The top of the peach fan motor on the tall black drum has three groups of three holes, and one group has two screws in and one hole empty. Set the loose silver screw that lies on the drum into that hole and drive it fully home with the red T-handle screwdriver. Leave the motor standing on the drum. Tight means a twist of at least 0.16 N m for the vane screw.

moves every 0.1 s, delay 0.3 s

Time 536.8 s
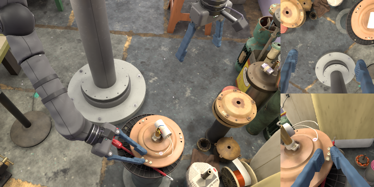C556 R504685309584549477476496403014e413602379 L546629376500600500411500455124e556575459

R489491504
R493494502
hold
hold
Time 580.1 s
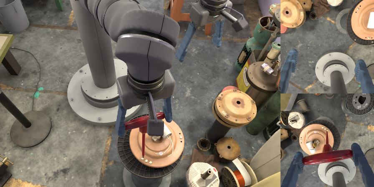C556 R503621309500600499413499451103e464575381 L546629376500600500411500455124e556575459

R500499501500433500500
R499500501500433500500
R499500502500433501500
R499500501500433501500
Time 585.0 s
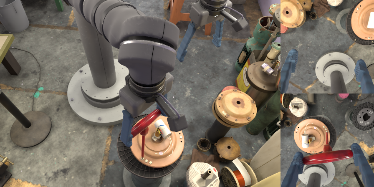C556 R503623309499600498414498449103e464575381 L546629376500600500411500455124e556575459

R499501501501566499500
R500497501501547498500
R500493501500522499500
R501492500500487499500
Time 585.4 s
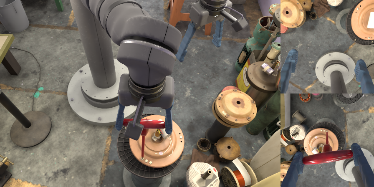C556 R503623309498600499401499517103e467573383 L546629376500600500411500455124e556575459

R501494500500459500500
R501497499500441500500e488510492
R501499500500435500500e485511491
R501499500500433500500e485511490
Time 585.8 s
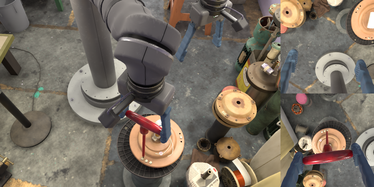C556 R503622309500600500410500544103e470571384 L546629376500600500411500455124e556575459

R501499501500433499500e486510491
R501499501500433500500e486509491
R501498502500433500500e486508490
R501499502500433500500
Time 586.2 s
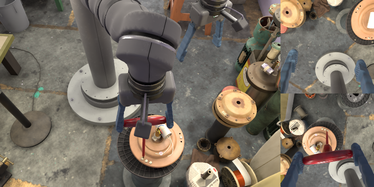C556 R503621309499600499402499481103e466573382 L546629376500600500411500455124e556575459

R500499502501433500500
R500499501501433500500
R499499501500433500500
R499500501500433499500
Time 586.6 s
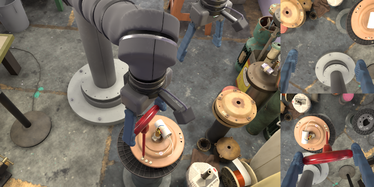C556 R504621309500600499444499417103e461577379 L546629376500600500411500455124e556575459

R499500501500433499500
R499501501500433500500
R499501501500433500500e481502484
R498501501500433500500
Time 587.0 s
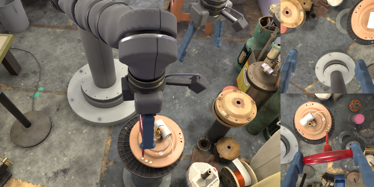C556 R504621310501600499529499404103e455579374 L546629376500600500411500455124e556575459

R498501500501433500500
R498501500501433499500
R498500499501433499500
R498500499500433499500
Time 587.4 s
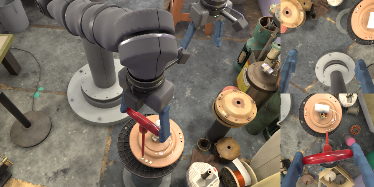C556 R503621310501600500588499452103e449579369 L546629376500600500411500455124e556575459

R499500499500433499500
R499501499500433500500
R499501499500437500500
R499501499500455500500
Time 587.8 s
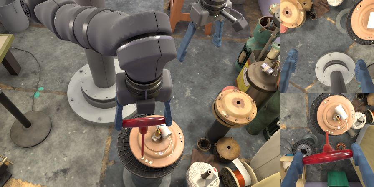C556 R503621310500600501596499529103e443578364 L546629376500600500411500455124e556575459

R500500499500476499500
hold
hold
hold
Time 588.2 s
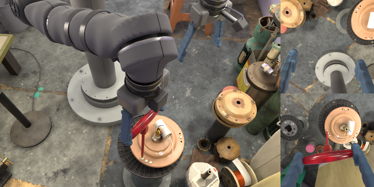C556 R502622310500600501559500581103e441577362 L546629376500600500411500455124e556575459

hold
R499502500500495500500
R499504500500491500500
R499506500500491500500
R500507500500498500500
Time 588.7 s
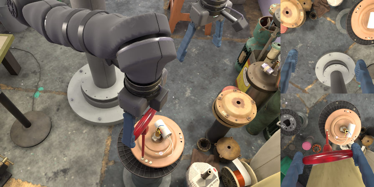C556 R502621310500600501555499583103e440577361 L546629376500600500411500455124e556575459

R500506501500518500500
R500504501500540500500
R500503502500555500500e509507511
R501503502500561500500
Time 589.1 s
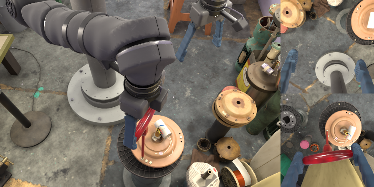C556 R502623310500600501550499587103e440577361 L546629376500600500411500455124e556575459

R501503502500563500500
R501503502501564500500
R501503501501564500500
R501503501501563500500
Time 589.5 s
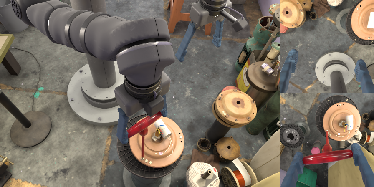C556 R502623310501600500590499544103e443579365 L546629377500600500411500455124e556575459

R501503501501563500500
R501503501501563500500
R502503501501564500500
R502502501500564500500
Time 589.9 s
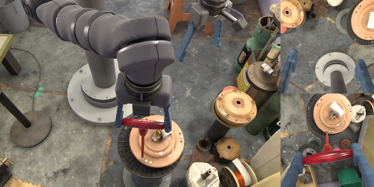C556 R503623310501600500596499472103e447580369 L546629376500600500411500455124e556575459

R501503500500564500500
R501503500500564500500
R500503499501563500500
R501503500501560500500
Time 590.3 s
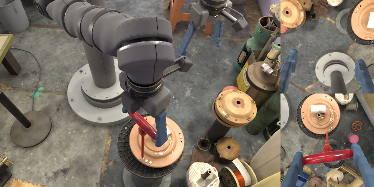C556 R503623310501600499552499415103e452580373 L546629376500600500411500455124e556575459

R500503500501543500500
R500503501501524500500
hold
hold
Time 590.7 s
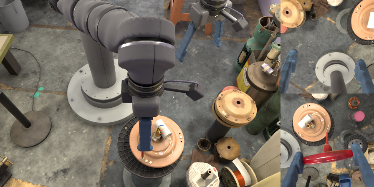C556 R504623309500600499484499401103e457579377 L546629376500600500411500455124e556575459

hold
hold
R500503501501518500500
R500503500501537500500
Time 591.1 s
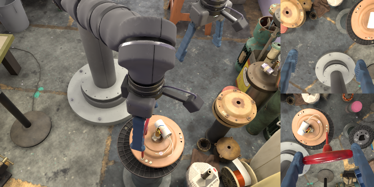C556 R503624309500600499472499404103e458579377 L546629376500600500411500455124e556575459

R500503500501551500500
R500504500501555500500
R499504500501556500500
R499504500501557500500
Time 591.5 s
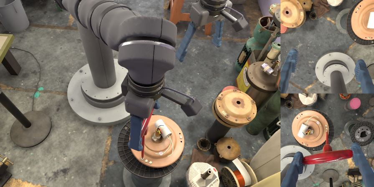C556 R504624309500600498450499414103e460577379 L546629377500600500411500455124e556575459

R499504500501557499500e509494506
R499504501501557500500e509495506
R499504501501557499500
R499504501501554500500
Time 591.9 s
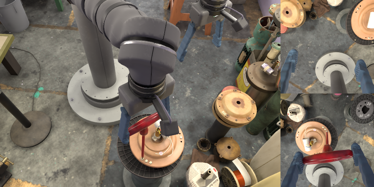C556 R503624309499600499408499462103e465575381 L546629377500600500411500455124e556575459

R499504501501539499500
hold
hold
hold
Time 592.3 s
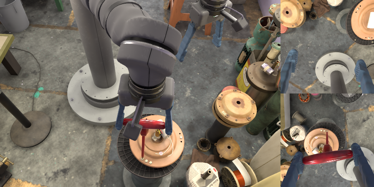C556 R503624309498600500403498523103e468572383 L546629377500600500411500455124e556575459

hold
R501498501
R501492501500498500500
R501490501500482500500
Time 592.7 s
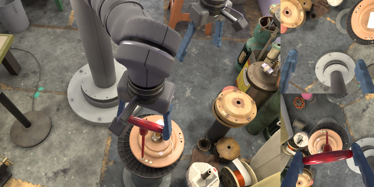C556 R503624309499600500406499534103e468572383 L546629376500600500411500455124e556575459

R501491500500463500500
R501496500500449500500
R500499500500443500500e487510492
R501499501501442499500
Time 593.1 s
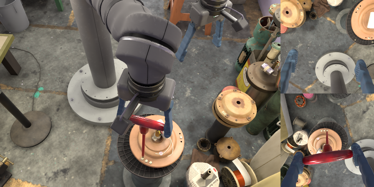C556 R503621309499600499402499518103e468571383 L546629376500600500411500455124e556575459

R500500501501441500500
R501499501501441500500
R500498501500444499500
R495494502499460497500
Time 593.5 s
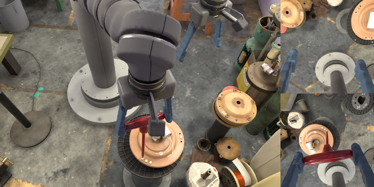C556 R503621309499600499412499453103e464575381 L546629376500600500411500455124e556575459

R489489503497479495500
R482488505494493491500
R477491507492499487500e485535528
R475500509490500483500
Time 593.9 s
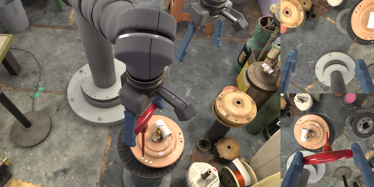C556 R502619310503600498447500415103e461578381 L546629376500600500411500455124e556575459

R477508509489500481500
R481518506488500480500
R484525502488500480500
R486532498488500480500
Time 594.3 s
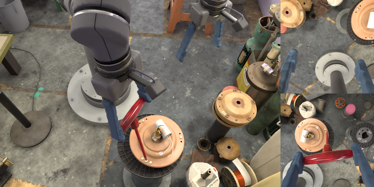C556 R494618312521597487448499415103e454591391 L546629376500600500411500455124e556575459

R487537498488500480500
R483541502488500480500
R477544508488501480500
R470547514488501480500
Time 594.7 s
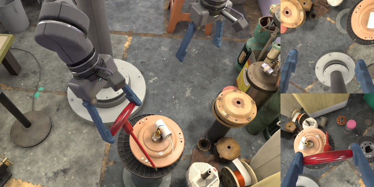C556 R490628312542587474448500415103e434606400 L546629376500600500411500455124e556575459

R467549518488501481500e438517558
R466550519489500483500e445510554
R469550518490501485500e455504545
R476551513493501489500e469501530
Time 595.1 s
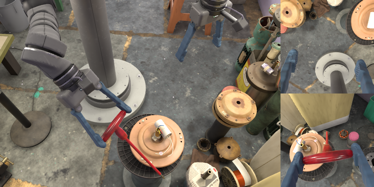C556 R481643316560571463448500415103e412615416 L546629376500600500411500455124e556575459

R484551508
R490550505
R493548504
R494547504e498500496
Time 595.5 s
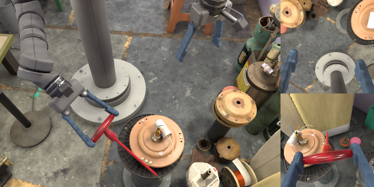C556 R473660321569558457447500415103e400616428 L546629376500600500411500455124e556575459

R494546505500500500500e500500495
R495545505
R495542504
R497539503
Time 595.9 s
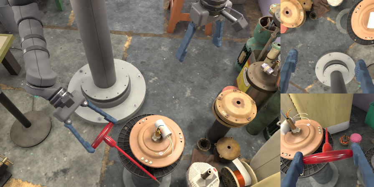C556 R471676322569557456447500415103e398616427 L546629376500600500411500455124e556575459

R498537501
R499536501
R499534501
R500526502
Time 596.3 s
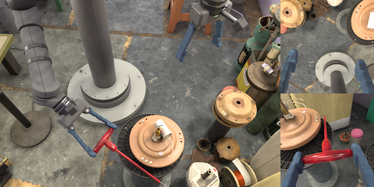C556 R470689323570557456447500415103e399616422 L546629376500600500411500455124e556575459

R501518503
R504508507
R507503511
R510500515
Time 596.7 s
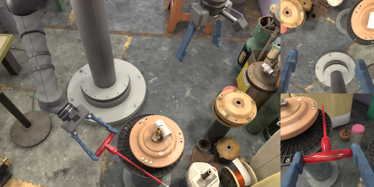C556 R470698324570557456447500415103e401616418 L546629376500600500411500455124e556575459

R511502516
R508503513
R505503508
hold
